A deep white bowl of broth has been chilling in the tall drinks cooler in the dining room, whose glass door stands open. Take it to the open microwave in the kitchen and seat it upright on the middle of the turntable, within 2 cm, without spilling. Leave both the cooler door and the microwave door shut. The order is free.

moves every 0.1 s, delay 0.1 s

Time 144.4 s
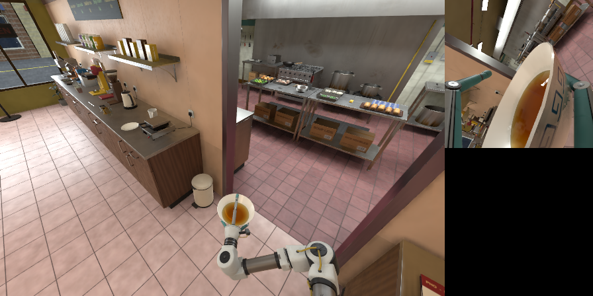C536 R518711393519505598499600495139t500424699i566538699m434538699e591684314 E500536

B509501492
B508501493
B507501495
Ri496497501 B505501496
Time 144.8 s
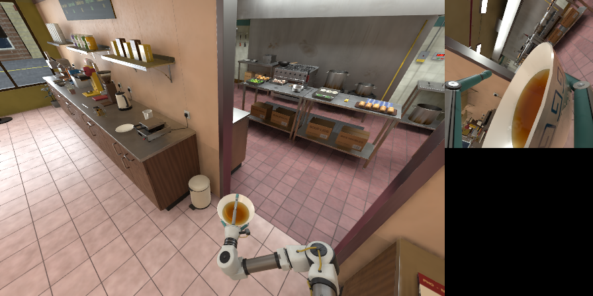C537 R518711393519505598499600495139t500424699i566538699m434538699e591684314 E500536

B504501497
B503500498
hold
B501500499
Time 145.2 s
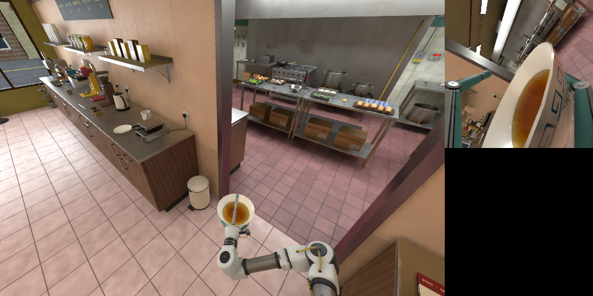C537 R519711393519505598499600495139t500424699i566538699m434538699e591684314 E500536

Ri495497501 B502500498
B503500497
B505501496
B506501495
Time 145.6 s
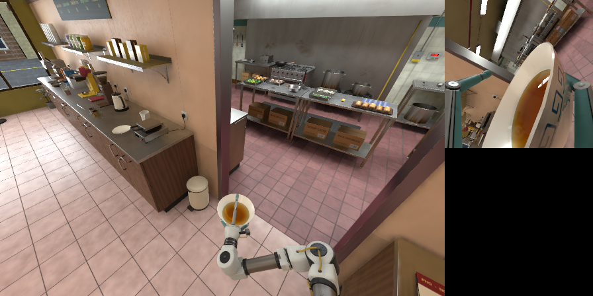C537 R519711393519505598499600495139t500424699i566539699m434538699e591684314 E500536

B508501494
Ri495496501 B509501493
B509501492
B509501492
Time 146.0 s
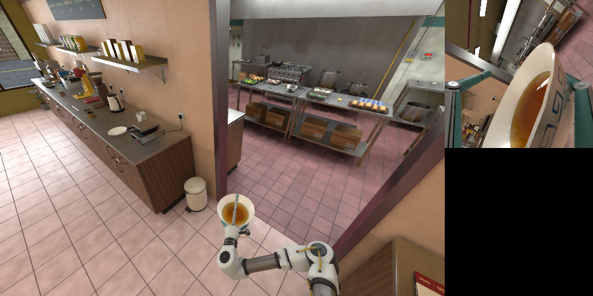C537 R518711393519505598499600495139t500424699i566539699m434538699e591684314 E500536

B510501492
B511501492
B510501492
Ri495496501 B510501492
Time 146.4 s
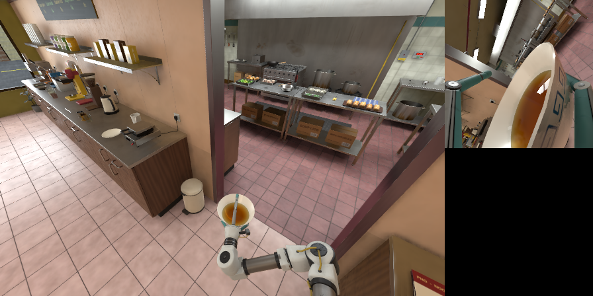C537 R519711393519505598499600495139t500424699i566538699m434538699e591684314 E500536

Rm505496501 B509501493
Ri495495501 B508501493
B507501494
B506501495
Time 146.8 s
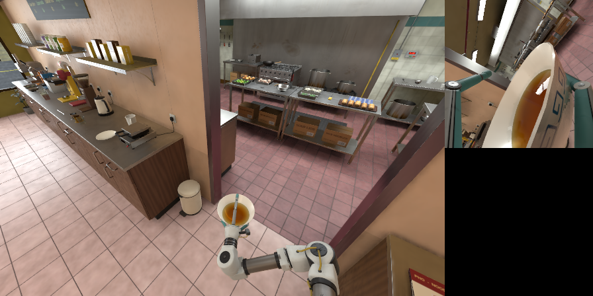C537 R519711393519505598499600495139t500424699i566538699m434538699e591684314 E500536

B504501497
B503500498
hold
Ri496496502
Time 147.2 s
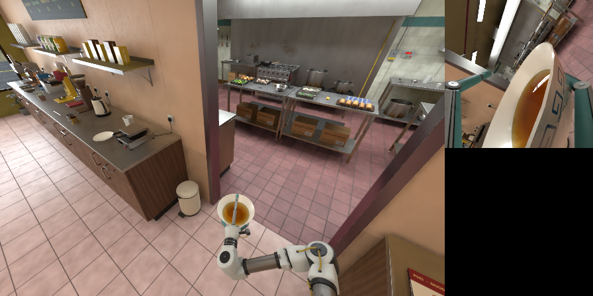C536 R519711393519505598499600495139t500424699i566538699m434538699e591684314 E500536

Rm505495502 B500500499
B501501499
Ri495496501 B502501498
Rm505495501 B503500498
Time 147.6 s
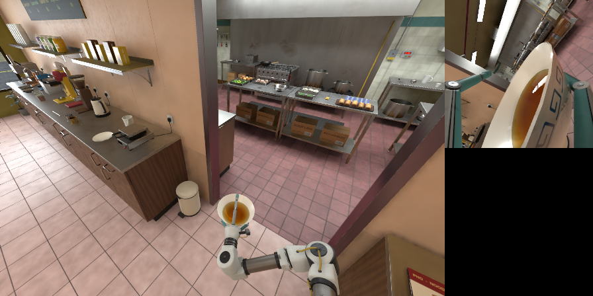C536 R518711393519505598499600495140t500424699i567538700m434538700e591684314 E500536

B503500497
Ri495497501 B504500497
Rm505496501 B505501496
B506501496
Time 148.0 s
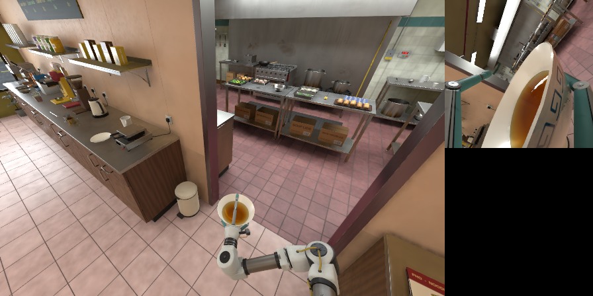C536 R519711393519505598499600495139t500424699i566538700m434537700e591684314 E500536

B506501495
B506501495
Rm506496500 B507501494
Rm506497500 B508501494
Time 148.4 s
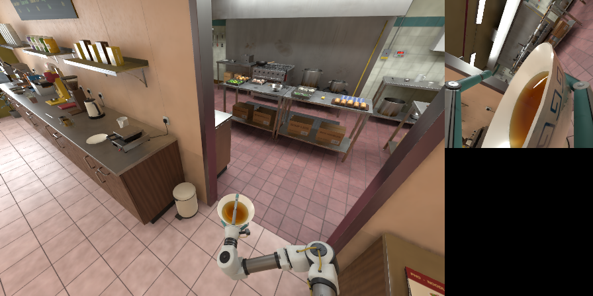C537 R518711393519505598499600495140t500424699i566538700m434538700e591684314 E500536

B508501494
B508501493
B509501492
B510501492
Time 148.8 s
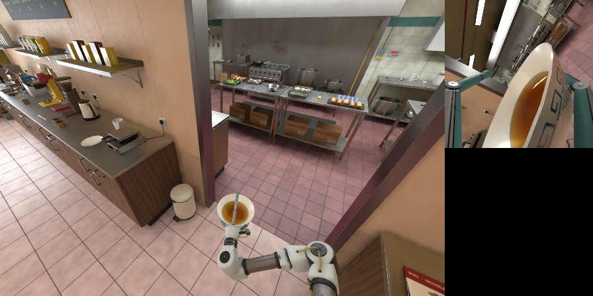C536 R519711393519505598499600495140t500424699i566538700m434539699e591684314 E500536

Rm505495502 B511501492
B511501491
Ri495496500 B512501491
B512501490
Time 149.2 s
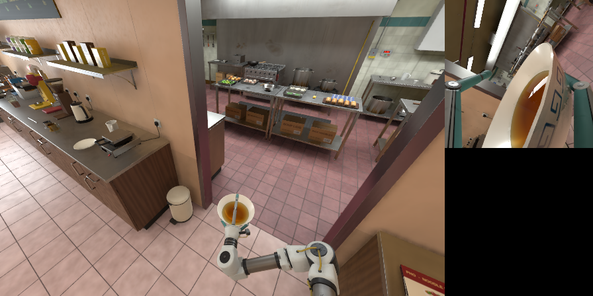C537 R519711393519505598499600495140t500424699i566538700m434539699e591684314 E500536

B512501490
Ri496496501 B513502490
Rm506495501 B513502489
B514502489
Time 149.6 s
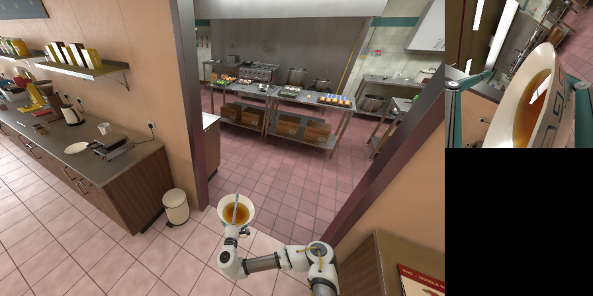C536 R518711393519505598499600495139t500424699i566538699m434538699e591684314 E500536

B514501489
B515501488
Ri495496502 B515501488
B515502488
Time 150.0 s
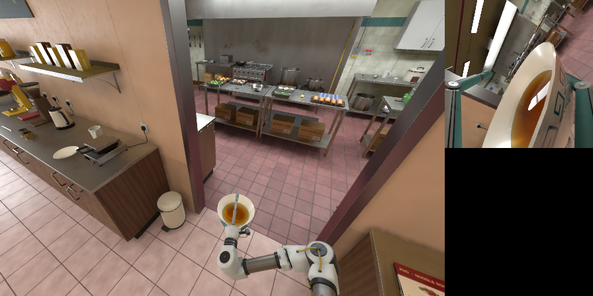C537 R519711393519505598499600495139t500424699i566538699m435538699e591684314 E500536

Rm505495501 B515502487
B516502487
Rm504496501 B516502487
B516502487
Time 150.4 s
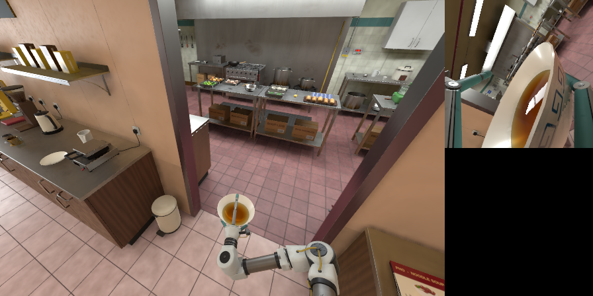C536 R519711393519505598499600495139t500424699i566538699m434537699e591684314 E500536

B517502487
B517502486
B517502486
B517502486
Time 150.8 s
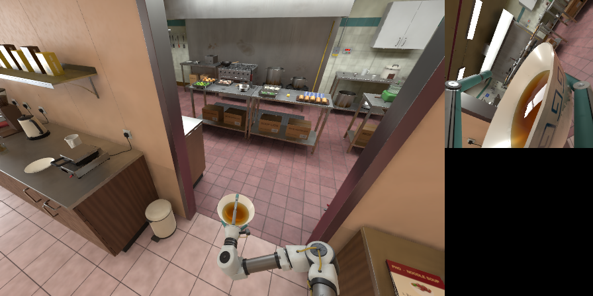C537 R519711393519505598499600495139t500424699i566538700m434538699e591684314 E500536

B518502486
B518502486
B518501486
B518501486
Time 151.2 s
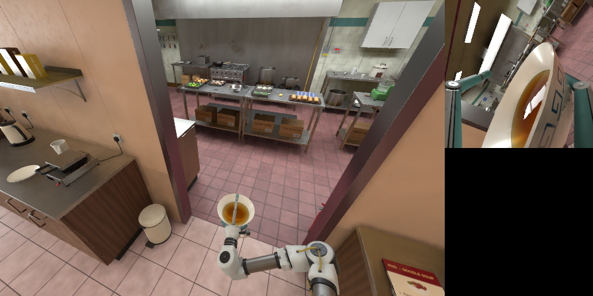C537 R519711393519505598499600495139t500424699i566538700m434538699e591684314 E500536

B518502486
Rm505497502 B518502485
B517502485
Ri495497501 B517502486
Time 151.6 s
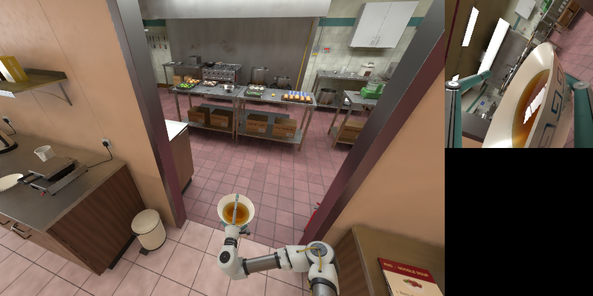C537 R519711393519505598499600495140t500424699i566538700m434539700e591684314 E500536

B518502486
B518502486
Rm506495501 B518502485
B518502486
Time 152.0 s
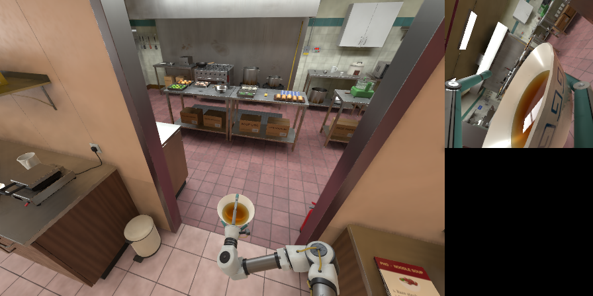C537 R519711393519505598499600495140t500424699i566539699m433539700e591684314 E500536

Ri495496501 B518502486
B517502486
B517502486
Ri494495501 B517502486
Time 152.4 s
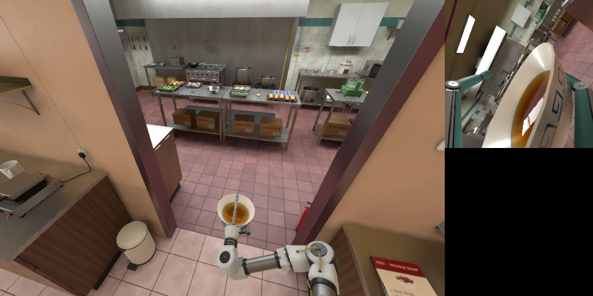C537 R519711393519505598499600495140t500424699i566539699m434538700e591684314 E500536

B517502486
B516502487
Rm506495500 B516501487
B516501487
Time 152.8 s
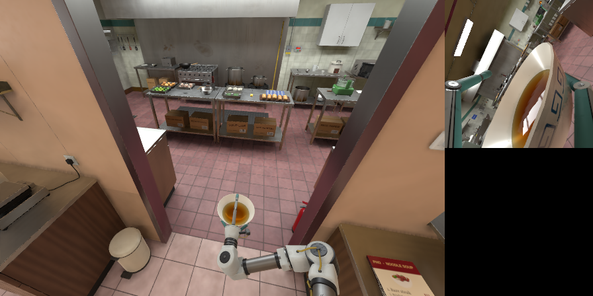C537 R519711393519505598499600495139t500424699i566538699m434538700e591684314 E500536

Ri495496501 B516502487
B515502488
B515502488
B515502488
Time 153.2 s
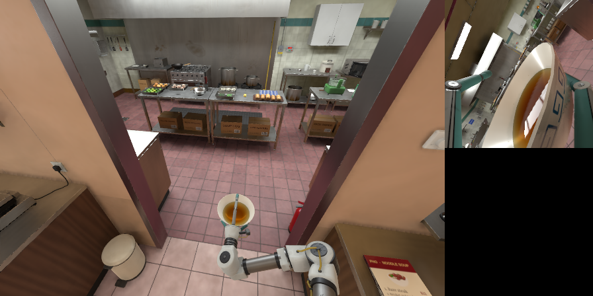C537 R519711393519505598499600495139t500424699i565538699m434538699e591684314 E500536

Rm505496502 B515502488
B514501489
B513501490
Ri496497502 B513501490
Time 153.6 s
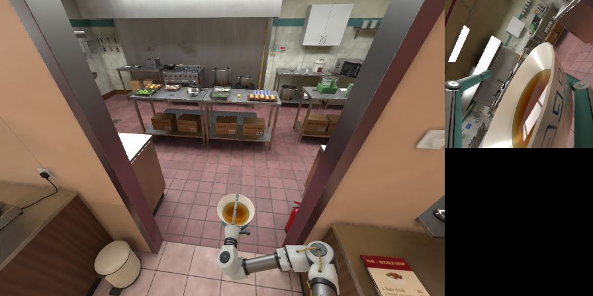C537 R519711393519505598499600495139t500424699i565538699m434538699e591684314 E500536

B513502490
B512502490
B511501490
Ri495496501 B511501491
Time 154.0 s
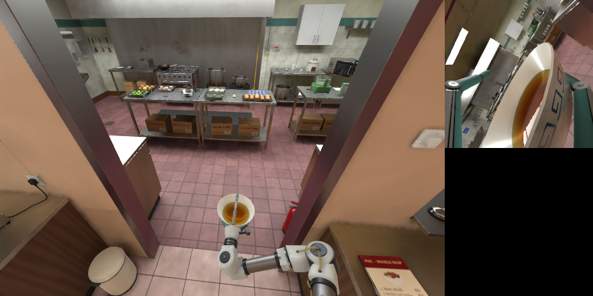C537 R519711393519505598499600495140t500424699i566538700m434538699e591684314 E500536

B511501491
B510501492
B509501492
B509501493
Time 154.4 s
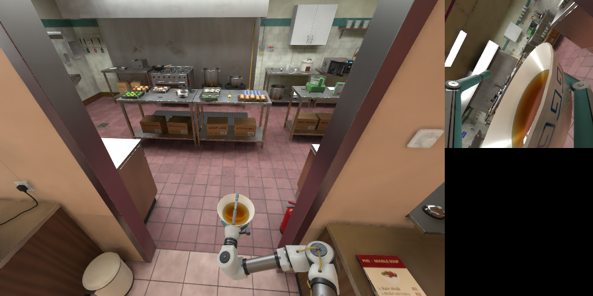C537 R519711393519505598499600495140t500424699i566538700m434538699e591684314 E500536

B509501493
Ri495496500 B508501494
B507501494
Rm506495501 B507501495
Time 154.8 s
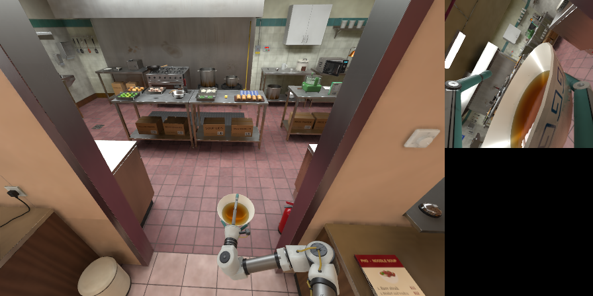C537 R518711393519505598499600495139t500424699i566538699m434538699e591684314 E500536

B506501495
B505501495
B505500496
B505500497
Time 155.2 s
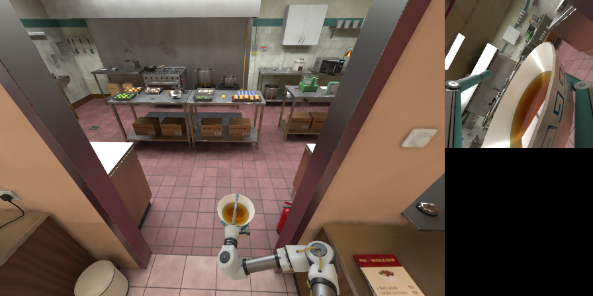C537 R519711393519505598499600495139t500424699i566538699m434538699e591684314 E500536

Ri495496502m505496502 B504500497
B503501498
Ri495496502 B502501498
Rm506496501
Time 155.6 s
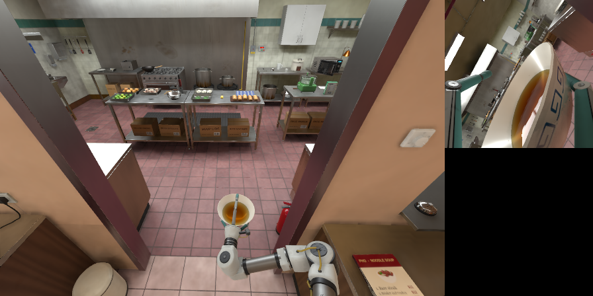C537 R518711393519505598499600495140t500424699i566538699m434538700e591684314 E500536

B501500499
hold
hold
hold
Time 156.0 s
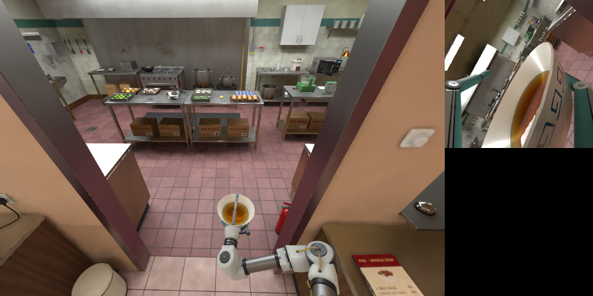C537 R519711393519505598499600495140t500424699i567538700m434538700e591684314 E500536

hold
R499498499500500500500
Ri494495501 B501500500
Rm505496500 B503501499
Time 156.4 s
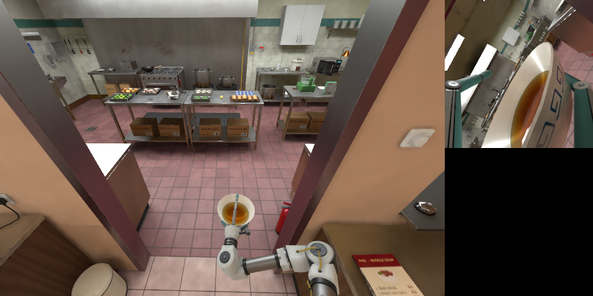C537 R519711393519505598499600495140t500424699i567538700m434538700e591684314 E500536

B505502499
B506502499
B506503499
Ri495496501 B507503498
